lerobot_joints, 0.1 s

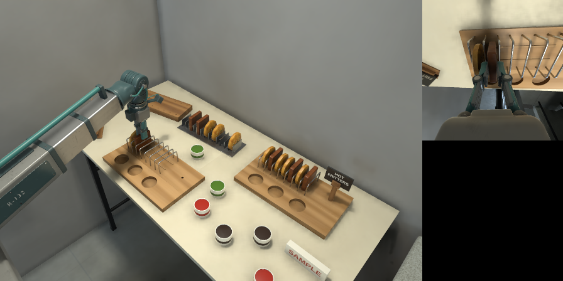R joints -14 97 105 105 3 -97 13, 696 169 878, 0 6 -100, 2 -100 -6, 16. Torso joints 531. Base. Camera 224 -673 1636, 54 54 -65, 70 -71 0
{"j1.pos": -13.5, "j2.pos": 97.3, "j3.pos": 105.2, "j4.pos": 105.2, "j5.pos": 3.3, "j6.pos": -96.6, "j7.pos": 12.6, "grip.pos": 16, "t1.pos": 530.8, "forward.pos": 0.0, "left.pos": 0.0, "turn_left.pos": 0.0}

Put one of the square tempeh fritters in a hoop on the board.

{"j1.pos": -13.5, "j2.pos": 96.8, "j3.pos": 104.9, "j4.pos": 104.9, "j5.pos": 3.3, "j6.pos": -96.2, "j7.pos": 12.6, "grip.pos": 16, "t1.pos": 530.8, "forward.pos": -0.2, "left.pos": 0.0, "turn_left.pos": 0.0}
